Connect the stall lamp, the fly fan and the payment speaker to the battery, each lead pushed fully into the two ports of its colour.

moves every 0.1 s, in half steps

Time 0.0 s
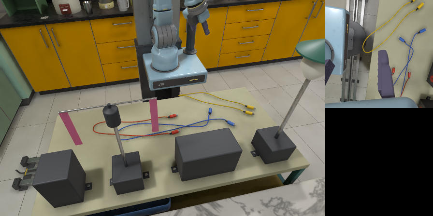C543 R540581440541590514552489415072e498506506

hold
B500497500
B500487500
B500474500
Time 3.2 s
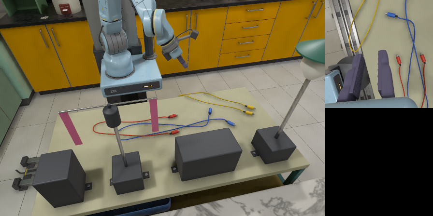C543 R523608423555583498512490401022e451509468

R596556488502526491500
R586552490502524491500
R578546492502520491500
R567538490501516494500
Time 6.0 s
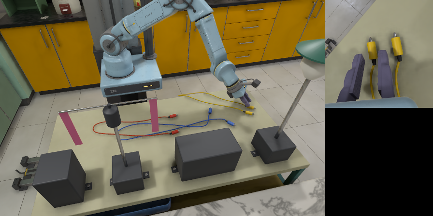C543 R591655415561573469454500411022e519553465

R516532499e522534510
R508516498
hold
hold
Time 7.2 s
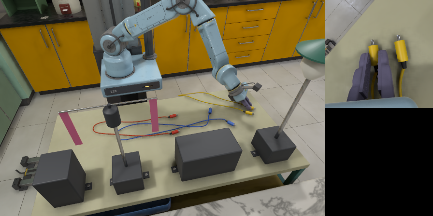C543 R593658415561573469454500411012e522558466

R499482494500504500500
R497464486500510500500
R495450475500518500500
R492446463500528500500e491478516
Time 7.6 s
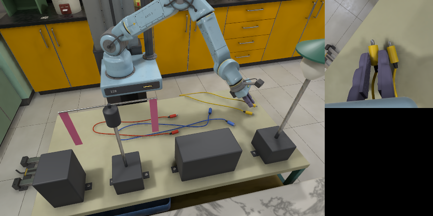C543 R592649410557573463446500416012e520554466

R491464455500534500500e505496523
R492486453500536500500e514512519
R492498451500538500500
R490498451500540500500
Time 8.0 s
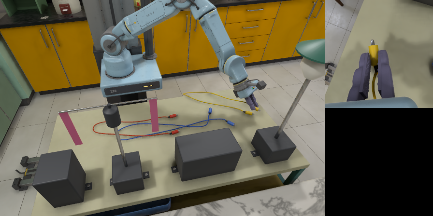C543 R590646400545573449424500434012e522555469

R488498453500538500500e509520492
R488500453500538500500e506520480
R490500451500538500500e503520473
R490500451500538500500e503522467
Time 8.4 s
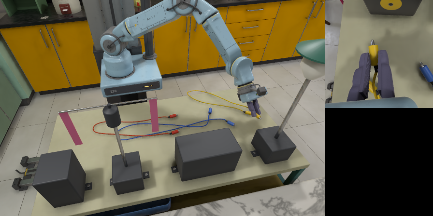C543 R587646390528574438409500458012e523559465

R492506453500536500500e502528461
R496512452500532500500e503536456
R499518457500524500500e503538456
R501518467500514498500e502532463
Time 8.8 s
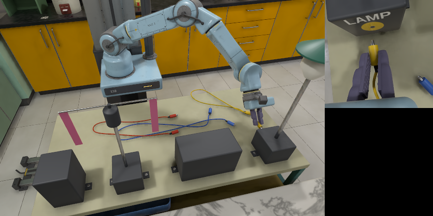C543 R586649380514574434402500479012e524566456

R501512484500506498500e500518480
R501504494500502500500
hold
hold
hold
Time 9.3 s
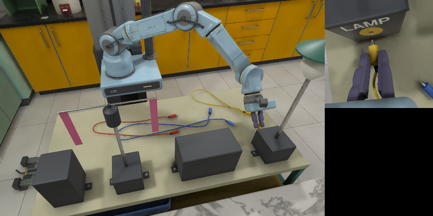C543 R587650379513573433402500480012e524569453

R501500494502502502500
R501500487504504501500
R501500484e490506471
R501498487e491504475
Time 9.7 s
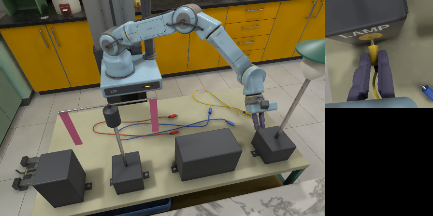C543 R587650376512575435402500482012e523570450

R501498485
R505500487
R504500481500498500500
R504502479
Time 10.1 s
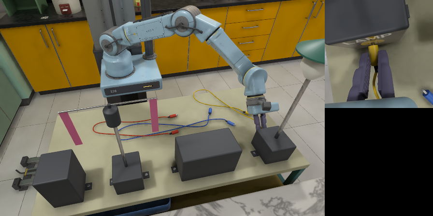C543 R587649375512575435402500481012e522571447

R503502477
R503502477498498498500
hold
R504502481
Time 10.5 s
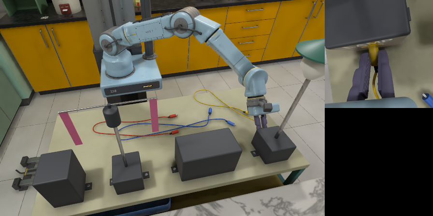C543 R588649373513576436402500480012e521572445

hold
hold
R501502487
R501500494
R500500498
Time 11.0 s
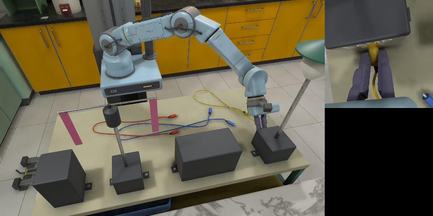C543 R588649373513575436402500480012e521571446

R498500500
hold
R498500502
hold
hold
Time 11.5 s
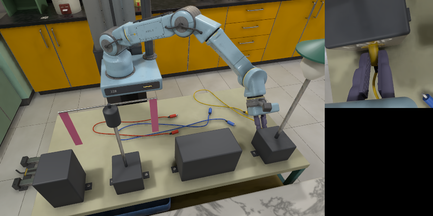C543 R588649373514575435402501480012e521571446

R498500502500500502510
R498500502500500502509
hold
hold
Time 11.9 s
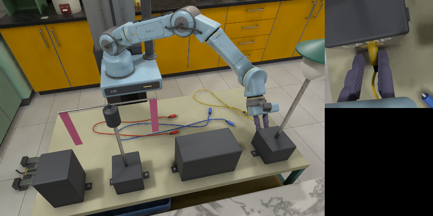C543 R587649374513575435402500480021e521571446

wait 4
R502502500
hold
R502500502
hold
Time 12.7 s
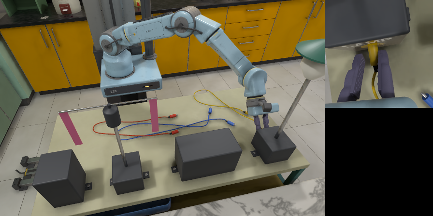C543 R587650374513575435402500480021e522571446

hold
R496484509
R492470518
R488460533500494498500
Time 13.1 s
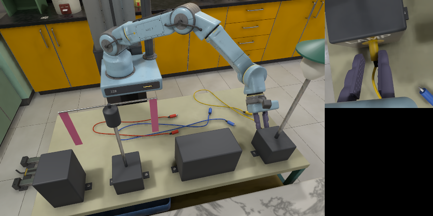C543 R587646376513575435402500480021e521568448

R489464545500486500500
R489480545500474500500
R492500539500466500500
R493512534500464500500
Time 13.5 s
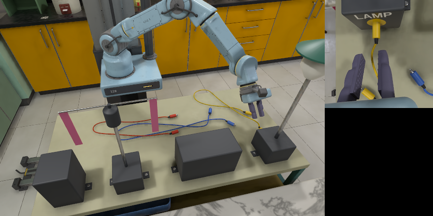C543 R585642385525575438407500463021e517556454

R496512538498462500500
R498512537498462500500
R497514535500462500500
R496512538500464500500e530508575
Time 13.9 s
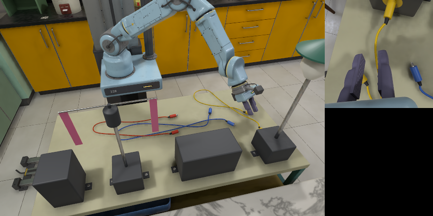C543 R584645393542574447421500438021e518553462

R496510540500464500500e535518581
R496508540500462498500e525518560
R495510536500464498500e513510532
R495510534498466498500
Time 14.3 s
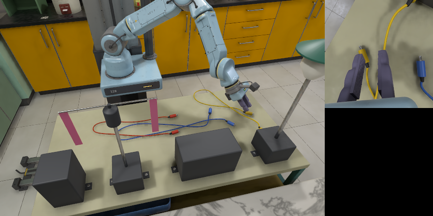C543 R582647401555574460441500419021e524556475

R496510531498470498500
R497508523500476500500
R497504517500484500500
R499502506500492500500
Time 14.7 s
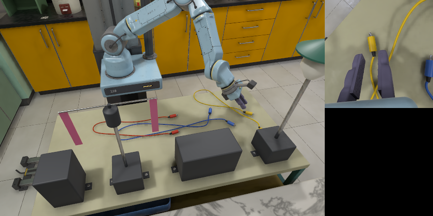C543 R582649406562573470457500410021e524556476

R501502504
hold
R500500500
R502502500
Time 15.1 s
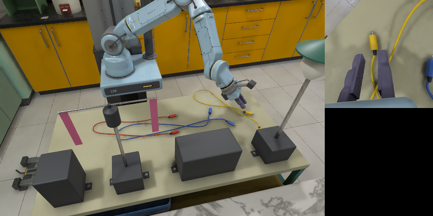C543 R582649407562573471458500409021e524556476

R509510496
R517520494
R521528492500502500500
R523532493
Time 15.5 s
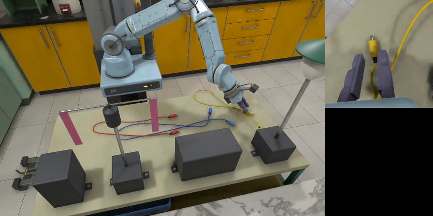C543 R586654406562573471457500410021e526560475

R519530494
R511524496
R506514499
hold
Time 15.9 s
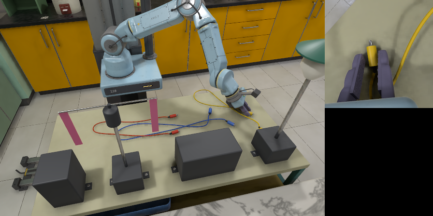C543 R588658405561573470457500410021e528565474

R500500500
hold
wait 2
R500500500500500500479
hold
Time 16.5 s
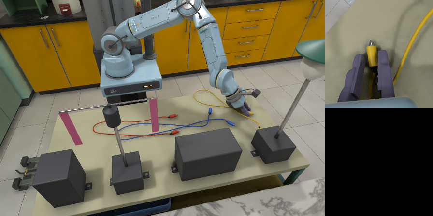C543 R588658405562573470457500410018e528565474

hold
hold
hold
hold
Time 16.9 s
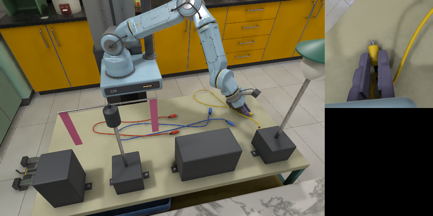C543 R588658405562573470457500410012e528565474

R498492498500502500500
R493476495500506500500
R483456489500512500500
R469442480500518500500
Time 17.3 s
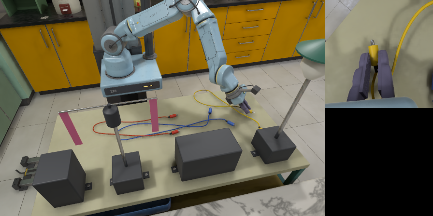C543 R585651403560573467451500413012e526561474

R455440471502526500500
R438452460502532500500
R429464453500534500500
R427472452500534500500
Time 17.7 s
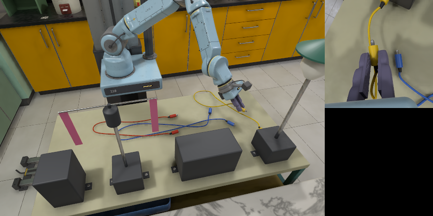C543 R572642395551573454433500426012e520551474

R427480454500536500500
R425488452500536500500
R425500454500536500500
R425508454500536500500
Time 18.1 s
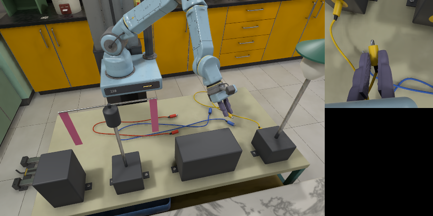C543 R555640385537573443415501447012e518548473

R427516456500536500500
R427524456500534500500
R435528454498532500500
R454530454500530500500
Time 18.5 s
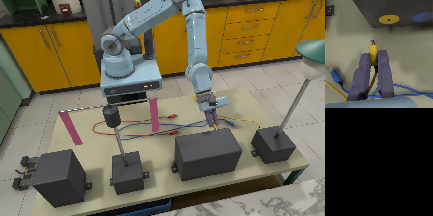C543 R541645375521573435405500470012e521553470

R473528459500524502500
R488524464500518500500
R500516480500510500500
R502508491
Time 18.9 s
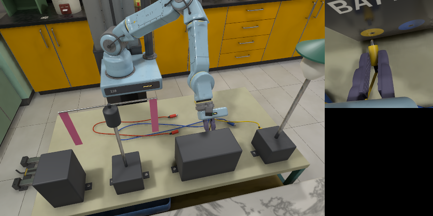C543 R539650369513573433402500481012e522557464

hold
hold
hold
R499500496
R500500490
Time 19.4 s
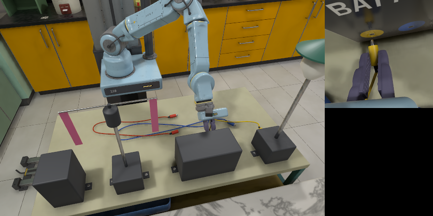C543 R539650368513573433402500481012e522557463

R501500487
R504500489
R503500487
R503500485
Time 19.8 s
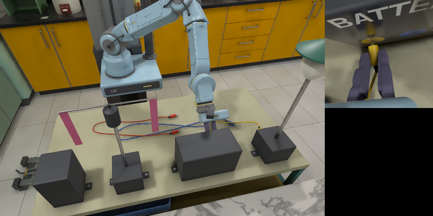C543 R539650366513573433402500481012e520557460

R505500483
R506500478
R505500476
R505500476
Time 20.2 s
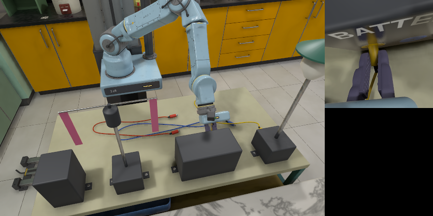C543 R539650364513574434402500480012e519557456

R504500481
hold
hold
R504500489
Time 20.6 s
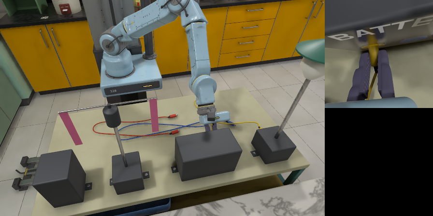C543 R540650364513574434402500480012e518556456

R501500496
R502500500
R500500502
hold
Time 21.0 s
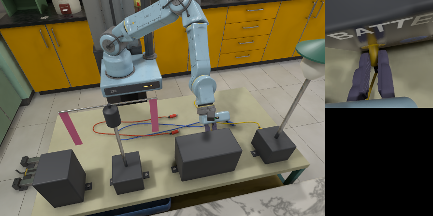C543 R539650364513573433402500481012e520557458

hold
R500500502500500500510
R500500502500500500509
hold
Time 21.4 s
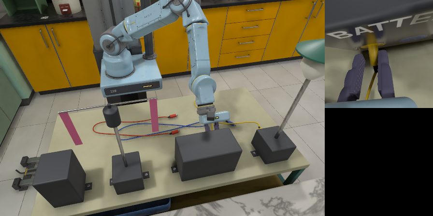C543 R539650364513573433402500481021e520557458

hold
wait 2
R496484509
R492470518500498500500
R485458528500494500500
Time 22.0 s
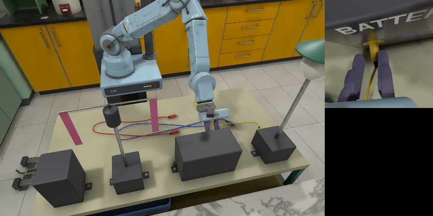C543 R539647366513573433402500480021e519554460

R480460531500486500500
R478472523500476500500
R478490511500466500500
R476502501500464500500e506510499
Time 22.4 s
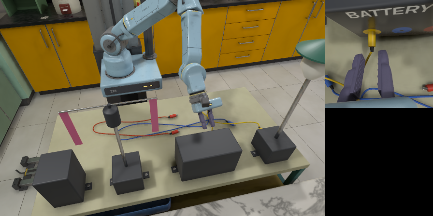C543 R534641371525573437407500464021e517549465

R476502501498464500500
R476500503498462500500
R476502503500462500500
R474502503500464500500
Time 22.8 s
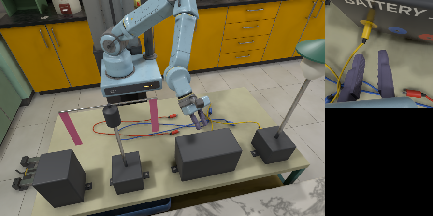C543 R529641372541573445420500440021e516550461

R476502503500464500500
R476502503500464502500
R476502503500462502500
R474502503500462500500
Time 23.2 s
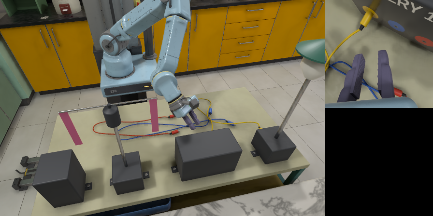C543 R524642373554573459440499420021e510547452

R474502503502464500500
R473504506502464502500
R473506506500462502500
R474508503500464500500
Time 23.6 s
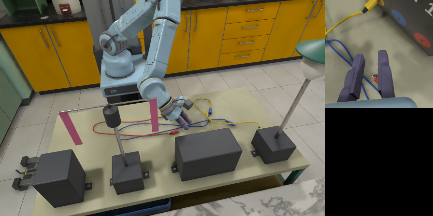C543 R519642374563573476464500407021e502546441

R472508504500464500500
R475510505500462500500
R473512506500462502500
R473514506502464502500e475514460
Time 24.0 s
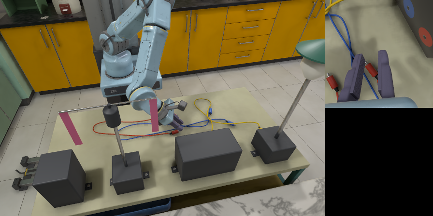C543 R513644375568573494492499400021e494547432

R473514506502464500500
R473516506500462500500
R470514504500464502500
R473512506500466502500
